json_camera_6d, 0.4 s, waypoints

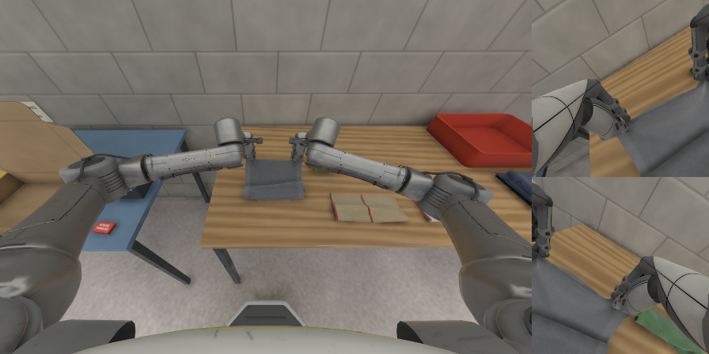R 124 -86 742, -14 63 77, -2 -78 63, 0, tips 17 40 135, 26 55 136, 7 56 135, -11 51 132. L -61 -87 746, 14 63 77, -3 78 -63, 0, tips 17 -40 135, 27 -55 136, 8 -54 135, -11 -52 132. Base. Head 0 49. Camera 644, 0 -66 -75
{"right": {"position": [0.124, -0.086, 0.742], "rotation": [-0.990, -0.073, -0.122, -0.020, -0.776, 0.631], "gripper": 0.000, "thumb": [0.017, 0.040, 0.135], "index": [0.026, 0.055, 0.136], "middle": [0.007, 0.056, 0.135], "ring": [-0.011, 0.051, 0.132]}, "left": {"position": [-0.061, -0.087, 0.746], "rotation": [0.989, -0.062, -0.131, -0.034, 0.776, -0.630], "gripper": 0.000, "thumb": [0.017, -0.040, 0.135], "index": [0.027, -0.055, 0.136], "middle": [0.008, -0.054, 0.135], "ring": [-0.011, -0.052, 0.132]}, "base": [0.000, 0.000, 0.000], "head": [0.001, 0.848]}

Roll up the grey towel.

{"right": {"position": [0.124, -0.129, 0.696], "rotation": [-0.990, -0.073, -0.122, -0.020, -0.779, 0.626], "gripper": 0.000, "thumb": [0.022, 0.079, 0.116], "index": [0.019, 0.033, 0.126], "middle": [0.006, 0.045, 0.130], "ring": [-0.011, 0.052, 0.132]}, "left": {"position": [-0.061, -0.129, 0.697], "rotation": [0.989, -0.063, -0.131, -0.034, 0.776, -0.629], "gripper": 0.000, "thumb": [0.021, -0.076, 0.117], "index": [0.020, -0.032, 0.126], "middle": [0.006, -0.045, 0.130], "ring": [-0.011, -0.052, 0.132]}, "base": [0.000, 0.000, 0.000], "head": [0.000, 0.848]}
